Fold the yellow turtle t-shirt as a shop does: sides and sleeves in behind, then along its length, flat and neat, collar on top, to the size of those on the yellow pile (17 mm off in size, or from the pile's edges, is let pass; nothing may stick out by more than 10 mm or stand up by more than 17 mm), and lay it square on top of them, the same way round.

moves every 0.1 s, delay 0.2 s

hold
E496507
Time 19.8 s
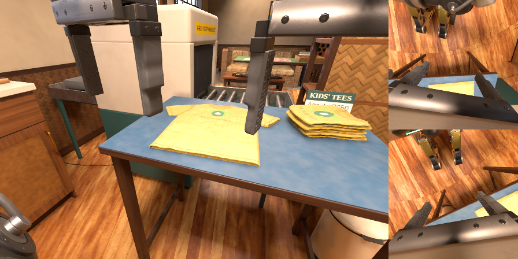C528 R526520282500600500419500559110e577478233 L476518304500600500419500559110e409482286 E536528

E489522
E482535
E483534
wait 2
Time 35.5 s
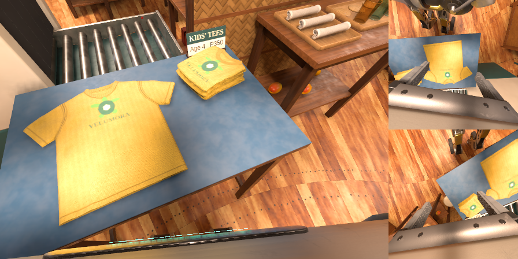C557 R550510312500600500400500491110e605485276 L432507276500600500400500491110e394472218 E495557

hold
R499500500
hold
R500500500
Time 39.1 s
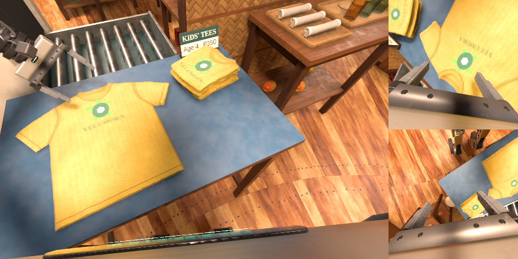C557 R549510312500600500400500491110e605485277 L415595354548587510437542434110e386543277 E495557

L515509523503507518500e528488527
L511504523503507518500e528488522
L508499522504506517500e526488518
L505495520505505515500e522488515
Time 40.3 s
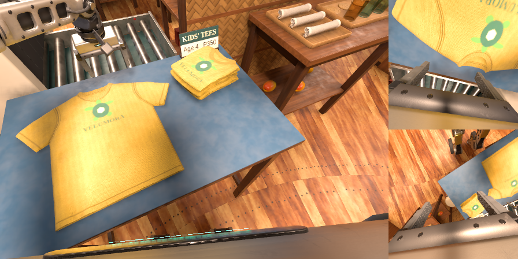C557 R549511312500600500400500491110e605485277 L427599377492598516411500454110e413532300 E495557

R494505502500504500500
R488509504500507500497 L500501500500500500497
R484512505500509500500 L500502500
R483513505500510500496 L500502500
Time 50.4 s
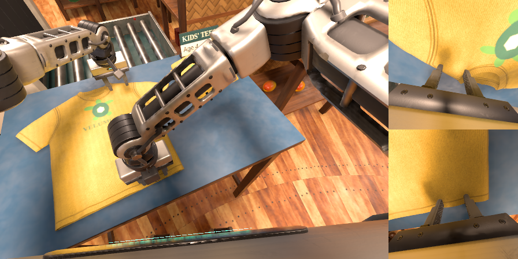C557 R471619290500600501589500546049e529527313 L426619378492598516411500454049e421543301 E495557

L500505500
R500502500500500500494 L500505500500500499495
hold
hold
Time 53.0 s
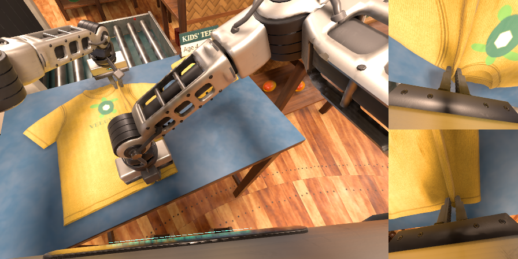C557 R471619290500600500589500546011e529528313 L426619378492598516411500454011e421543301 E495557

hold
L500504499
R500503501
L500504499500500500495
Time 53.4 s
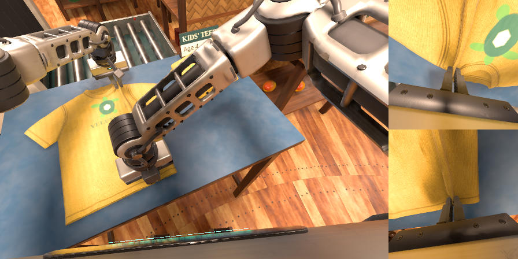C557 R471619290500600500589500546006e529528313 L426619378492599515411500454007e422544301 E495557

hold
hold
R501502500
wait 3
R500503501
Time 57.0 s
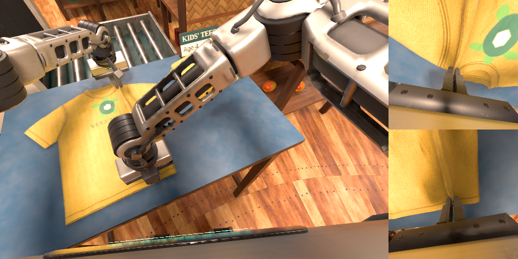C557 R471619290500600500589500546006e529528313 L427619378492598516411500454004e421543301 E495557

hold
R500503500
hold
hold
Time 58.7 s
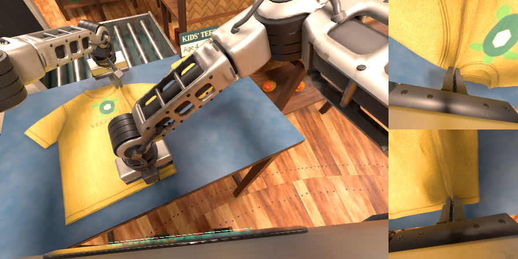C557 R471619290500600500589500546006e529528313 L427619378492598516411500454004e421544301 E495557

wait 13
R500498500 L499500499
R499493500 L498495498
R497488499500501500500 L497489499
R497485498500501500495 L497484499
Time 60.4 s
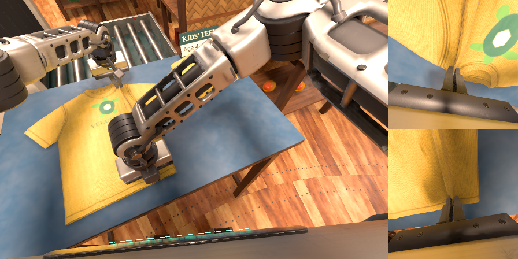C557 R471619290500600500589500546005e530527313 L427619378492598515411500454004e421543301 E495557

R497483498 L497483499
R497482499 L497483499
R497483499 L497483499500501499500
R497484499 L497483499
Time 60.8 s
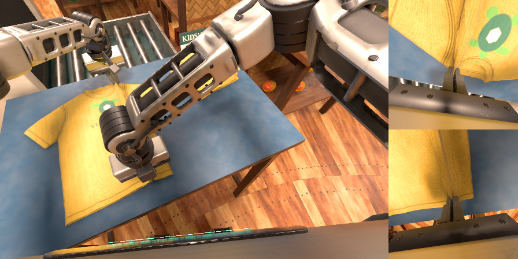C557 R470612289500600500589500545004e530524313 L425613377492598515411500454004e417540300 E495557

R498486498 L497486498500500500500
R498489499 L498489499
R499494500
L499499500
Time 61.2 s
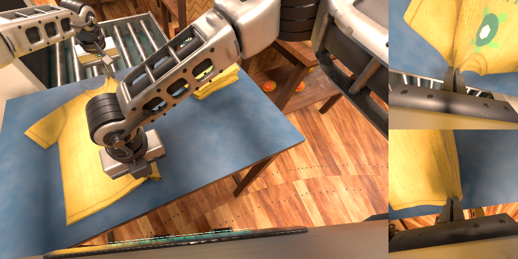C557 R469605289500600500589500545004e530520312 L424606376493599516411501455004e413536299 E495557

L500500500
hold
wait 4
L500499500
R499496499 L499495500
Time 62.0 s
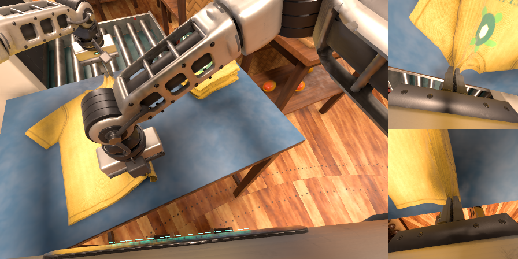C557 R469604289500600500589500545004e530519312 L424605376493599515411500455004e412535299 E495557

R497492498 L498490500
R496490498 L497488499
R497489499 L496488498
R497487499 L496487498
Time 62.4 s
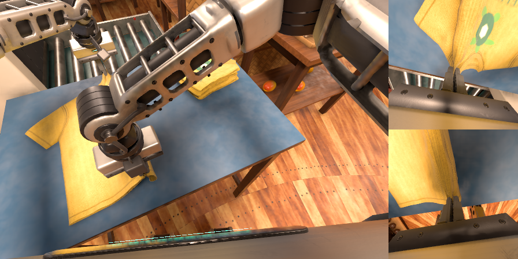C557 R468601288500600500589500545004e530518312 L423601376493598516411500455004e411533299 E495557

R497486498 L496486498500499500500
R496486498 L495486498
R496486498 L494486498
R496485499500499500500 L494485498
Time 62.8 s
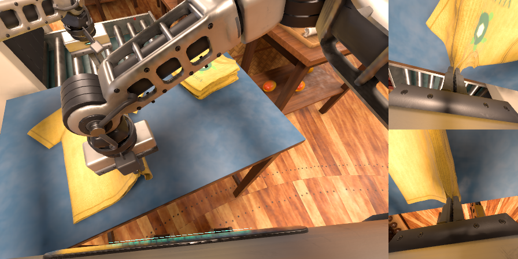C557 R467596288500600500589500545004e530516312 L422596375492598516411500454004e409531298 E495557

R496484499 L495484497500499500500
R497484499 L494484497
R496483499500499500500 L493483498
R497483499 L494483498500499500500
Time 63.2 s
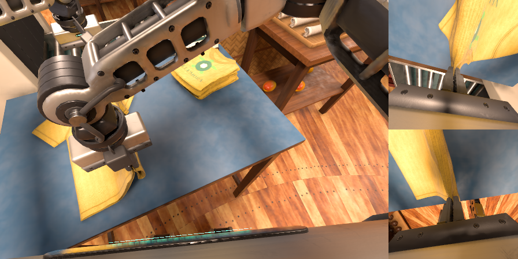C557 R465590287500600500589500546004e529513311 L419589374492598516412500453004e406528296 E495557

R497483499500499500500 L494482497
R497482499500499500500 L494482497500499500500
R497482499 L494482497500499500500
R498482499500498500500 L493482497499498500500
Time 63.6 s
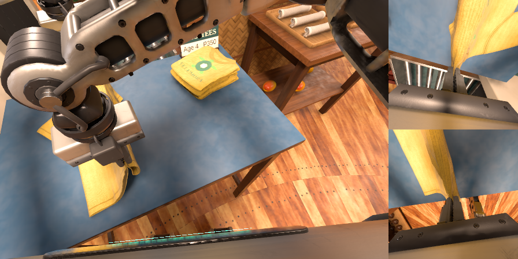C557 R464582287500600500588500548004e529509310 L416582373492598516412500452004e403524295 E495557

R499482500500497500500 L492482497499498500500
R499481501500497500500 L491481497500497500500
R500481502500497499500 L491481496500497500500
R500481502500497500500 L490481496500497500500
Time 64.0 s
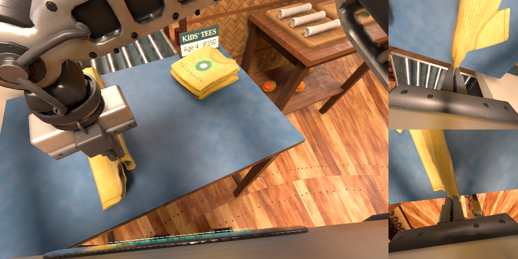C557 R463574286500600500586500550004e530506309 L413574372492599515413500450004e402521294 E495557

R501481502499497500500 L489481496499496500500
R501481503500496500500 L489481496499495500500
R502481503500495500500 L490481495499495500500
R502481504500495500500 L489481494499495499500
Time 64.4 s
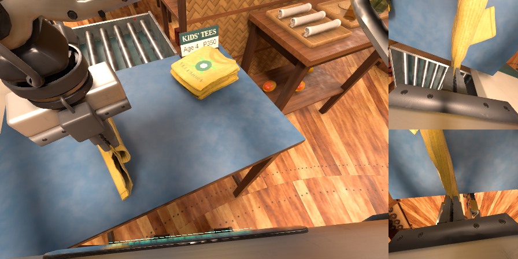C557 R463566287500600500584500554004e531503309 L409566370491599513416500445004e400517292 E495557

R503481505500495500500 L488481495499495499500
R504482505500494499500 L488482495499495500500
R504483505500494499500 L489482494500494500500
R504483506500494500500 L489482493500494499500
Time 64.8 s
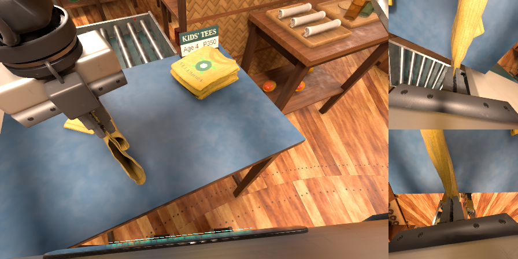C557 R464558289500600500580500560004e533500308 L404558368491599512420500440004e399514291 E495557

R505482507500494500500 L489482493499494499500
R506482507500494499500 L489482493499493499500
R506482507501493499500 L490482493500493499500
R506482508502493499500 L489482492501493498500
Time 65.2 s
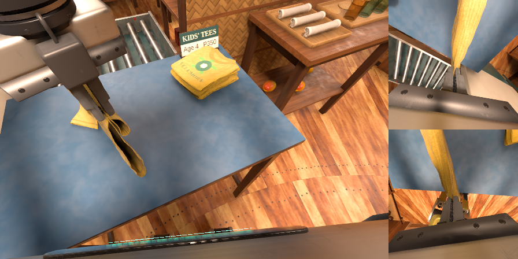C557 R466549292501600500573499568004e536497308 L399549364491599510427500432004e398510289 E495557

R506482509502493498500 L488482490501493497500
R507482510502492497500 L488482490502492497500
R507482511503491497500 L488482489502491496500
R508483512504491497500 L489483488502491496500
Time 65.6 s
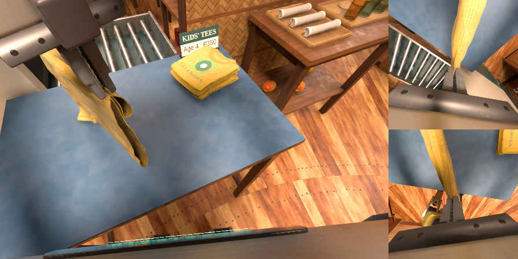C557 R468542296502600503567496575004e538494307 L394542361494599511434504425004e396507286 E495557

R508484513504491497500 L489484487503491496500
R507485514504490497500 L488486487503490496500
R507487515504490497500e505488494 L488487486504490496500
R508489516505489497500e507484492 L490489486504490497500
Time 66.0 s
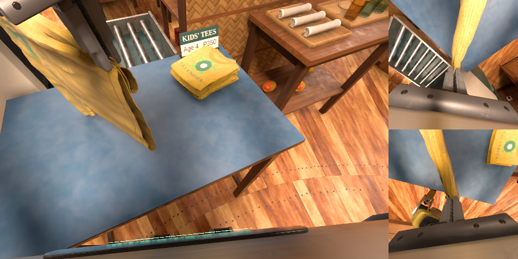C557 R472535301506599509556490582004e539491306 L390535356498599514445510417004e391505281 E495557

R508490517505489498500e508489495 L491490485504489497500
R507493518505489498500e507496499 L491492484504489496500
R507495519504489498500e507499500 L491494484504489496500
R506496520505488498500e507501501 L492496483504488497500
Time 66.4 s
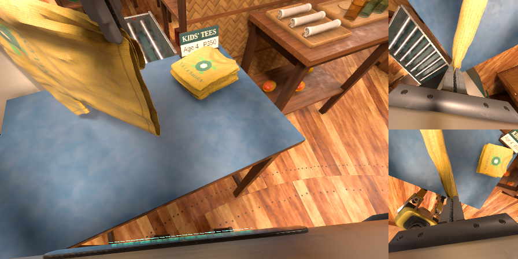C557 R475531308507598517541482589004e542487304 L385531350500598520459518411004e385505274 E495557

R506496522505488498500e507502502 L493497481504488497500
R506497524506487498500 L493497480505487497500
R505498525506486498500 L494498479505487497500
R503498526506485499500 L495498478505486498500
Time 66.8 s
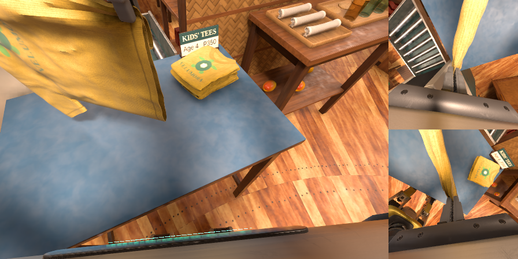C557 R477529317507597524525475594004e545487304 L382529342501596526476526406004e379507264 E495557

R502498527507485499500 L496498477506485498500
R501498528507485500500 L498498476506485498500
R499498528507485500500 L499498476506486498500
R498499528506485500500 L500499477506486499500
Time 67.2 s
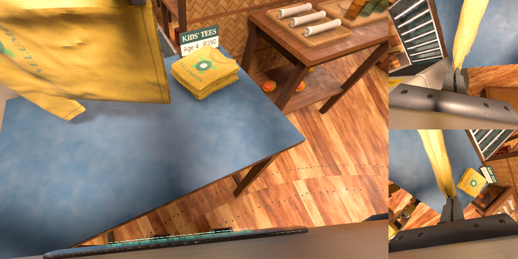C557 R479528328502594534503465594004e548488306 L380528332497594534497534406004e373511253 E495557

R497499527506485501500 L501499478506486500500
R496499526506486501500 L503499479506486500500
R495499525506486501500 L504499479506486500500
R493499524506487501500 L504499480505487500500
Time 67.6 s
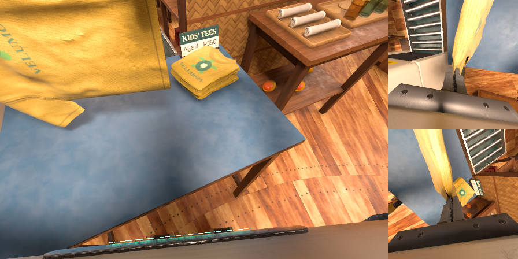C557 R478527340492590542484457589004e552491307 L380527322490590542516543411004e370516242 E495557

R492500522506487502500 L505499481505488500500
R492500521505488502500 L506500483505489501500
R493499518504490502500 L507500485504490501500
R496500511503494501500 L504500491502493501500
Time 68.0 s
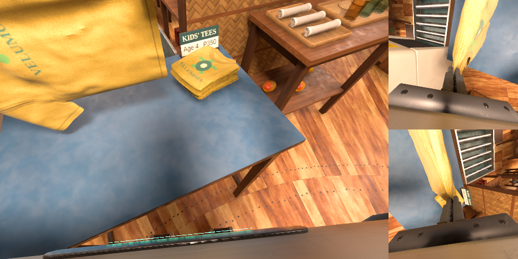C557 R474527350482586547468450580004e553494309 L383527314481586547532550420004e369520235 E495557

R499500504
L500500500500500500500
hold
hold
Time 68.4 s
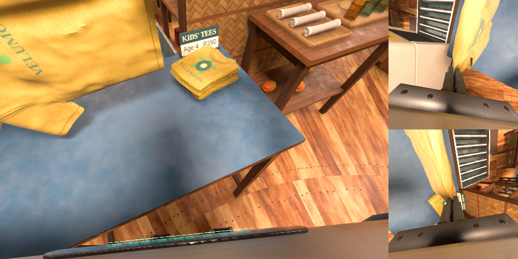C557 R473527354477585548463447576004e554496310 L384527311476585547537553424004e369521232 E495557

hold
hold
hold
hold
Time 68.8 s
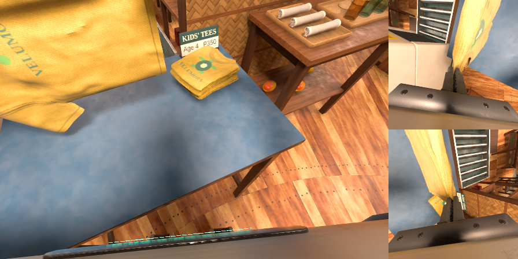C557 R473527354477585548463447576004e554496310 L384527311476585547537553424004e369521232 E495557

hold
hold
hold
hold
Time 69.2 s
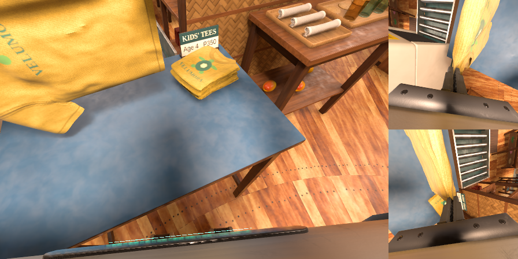C557 R473527354477585548463447576004e554496310 L384527311476585547537553424004e369521232 E495557

hold
R501500500 L501500501 B500500502
B500500503
R502500501 L501500502 B500500505
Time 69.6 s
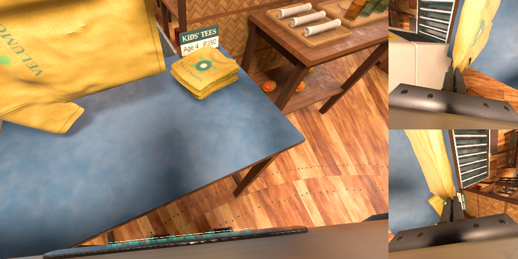C557 R473527354477585548463447576004e554496310 L384527311476585547537553424004e369521232 E495557

R503500501 L502500503500501499500 B500500506
R505500501500501500500 L503500504 B500500508
R506500501 L504500504500501500500 B500500510
R507499501500502500500 L504500505500501500500 B500500512
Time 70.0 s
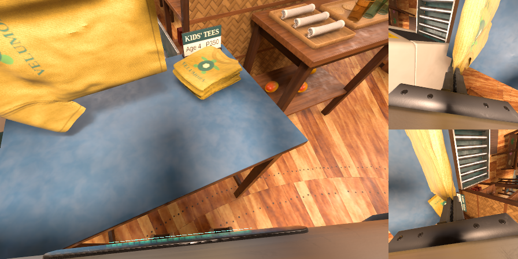C557 R474527354477585548463447576004e555496310 L385527312478585548537553423004e369521233 E495557

R508499502500502500500 L505500507501502500500 B500500513
R510500502500502500500 L507499509501502500500 B500500514
R512500502500502500500 L508499510500502500500 B500500515
R514500502500503500500 L509500511500503500500 B500500516
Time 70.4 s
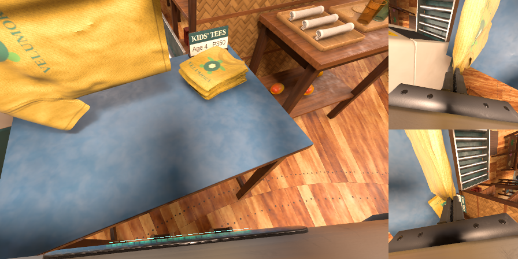C557 R477527355478585548466447577004e557496310 L387527315479585549535553423004e369520235 E495557

R514500502500503500500 L510500511500503500500e502491508 B500500518
R515500501500503499500 L510500512500503500500 B500500519
R516500502500503499500 L511499513501503500500 B500500520
R517500502500504500500 L513501514500504500500 B500500521
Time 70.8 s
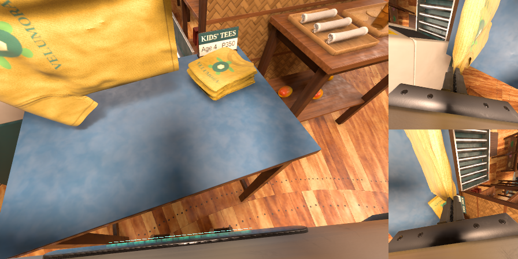C557 R484527356481585549469447579004e562496310 L392527320481585549531553421004e370517240 E495557

R518500502500504500500 L514500514500504500500 B500500522
R519500501500504500500 L514499514500504500500 B500500523
R520500501500504500500 L515499515500504500500 B500500523
R521500501500504500500 L516500516500504500500 B500500524
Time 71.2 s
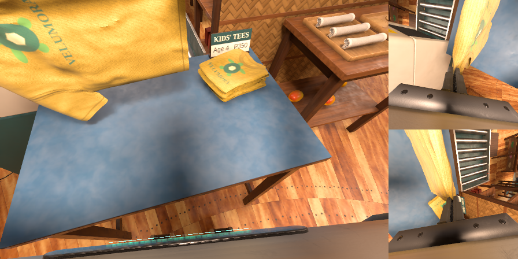C557 R491528356484585550474447581004e568497309 L397527326484585550526553419004e371514245 E495557

R522500501500505499500 L517500516500504500500 B500500524
R521500500500505499500 L517500516501505500500 B500500525
R522499499500505500500 L518500515501505499500 B500500525
R523500499500505500500 L519500515500505499500 B500500525
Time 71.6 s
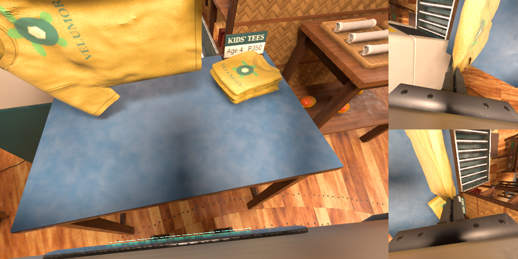C557 R499528357487585551479447582004e574497307 L403527332486585551521553418004e373511251 E495557

R523500499500505500500 L520499516500505500500 B500500525
R523500499500505500500 L520500516500505500500 B500500525
R523500498500505500500 L520500515500505500500e508492514 B500500524
R523500498500505499500 L520500514500505500500e509491514 B500500524
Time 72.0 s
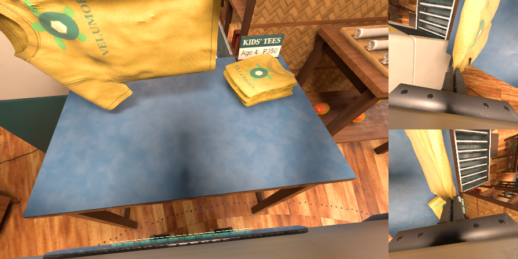C557 R509528356491585552485447584004e580498305 L412527339491585552515553416004e376509258 E495557

R523500497500504499500 L520499513501504500500 B500500524
R521500497500504500500e515499491 L519500513501504500500 B500500523
R521500496500505500500 L519500513500504500500 B500500522
R521499496500505500500 L520499512500505500500 B500500522
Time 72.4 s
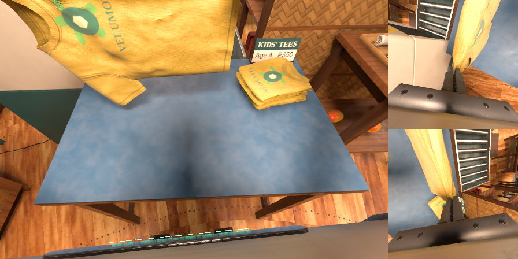C557 R520527355495585553492447584004e588498302 L421527346495585553508553416004e380505265 E495557

R520500496500504500500 L520499511500505500500 B500500521
R519500496500504500500 L519500511500504500500 B500500520
R519500496500504499500 L518500510500504500500 B500500519
R518500496500504499500 L517500509501504500500 B500500518
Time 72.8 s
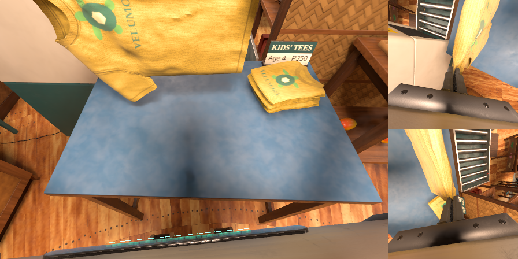C557 R527527354498585553497447585004e593498298 L429527350498585553503553415004e384504271 E495557

R517500495500504500500 L517500509501504499500 B500500516
R516500495500504500500 L516500508500503499500 B500500515
R515500496500503500500 L515500507500503500500 B500500514
R514500496500503500500 L514500506500503500500 B500500513
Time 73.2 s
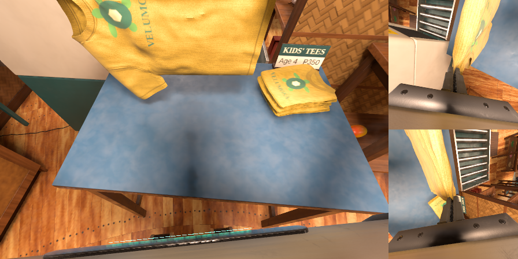C557 R535527352501585553502447585004e598500295 L436527354502585553498553415004e388503276 E495557

R513499496500503500500 L513500506500503500500 B500500511
R511500496 L512500505500502500500 B500500509
R510500497500502499500 L510500504500502500500 B500500507
R509500497500502499500 L509499504 B500500506
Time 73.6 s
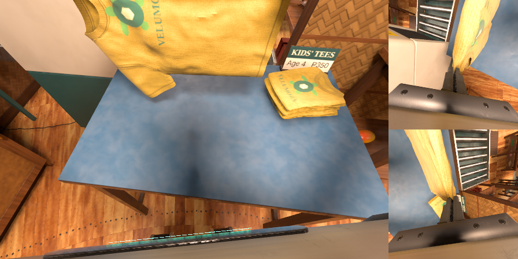C557 R541527350503585553506447585004e602501293 L442527357504585553494553415004e391502279 E495557

R507500498500502500500 L507499503500501500500 B500500505
R505500498 L506500502500501500500e503496501
R504500498 L504500502
R504500498 L503499502500501500500
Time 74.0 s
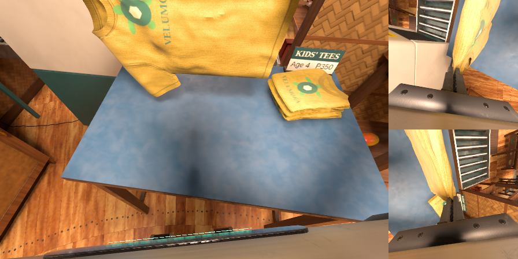C557 R544527349505585553508447584004e604501291 L446527358505585552492553415004e394502282 E495557

R503500499500501500500 L503500501
hold
hold
hold
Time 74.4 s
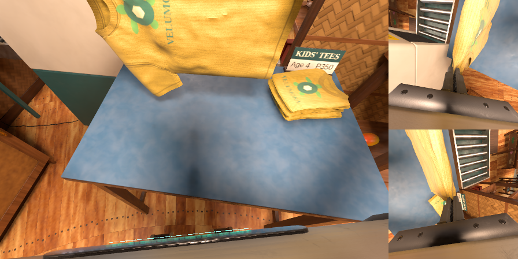C557 R545527348505585553509447584004e605502290 L447527359505585552491553415004e394501282 E495557

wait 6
R500500507501499500500 L500500504501499500500
R499500514502498499500 L499501509502499499500
R499500518503498499500 L498501512503498499500
R498500520503498500500 L497501514503498500500
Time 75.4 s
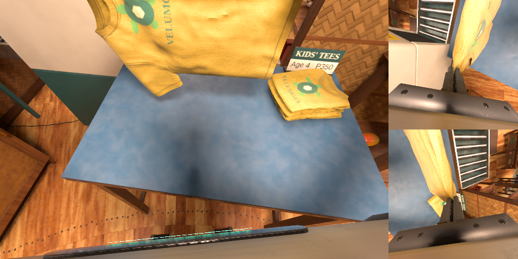C557 R545527351505584553508446584004e605502291 L447527360505585553492553416004e395501282 E495557

R498500521503498500500 L497500515504498500500
R498501524504498500500 L497500517504498500500
R497501526504498499500 L496500518504497500500
R497500527504498499500 L497501519504497499500
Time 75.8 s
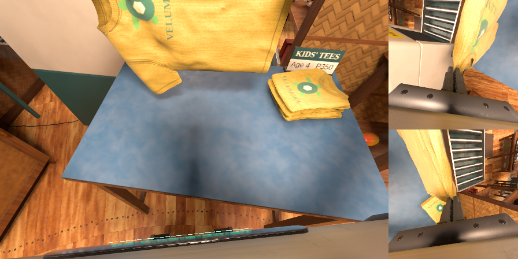C557 R544527359504582557506443582004e603503293 L446527366504582557494557418004e396502284 E495557

R497500528505497500500 L496501520504497499500
R497501529505497500500 L496500520505498500500
R497501529505497500500 L497500520505498500500
R497501530505497500500 L496501521505497500500
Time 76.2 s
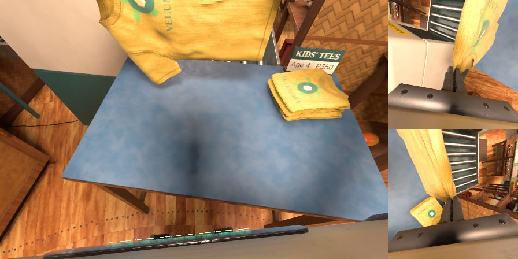C557 R543528371502579562503438579003e599504297 L444528375502579562498562421004e398503286 E495557

R497500530505497500500 L496501522505497500500
R497501530505498500500 L496501521505497500500
R497500530505498500500e488500508 L496500520504497500500
R496500529505497500500 L497500520504497500500
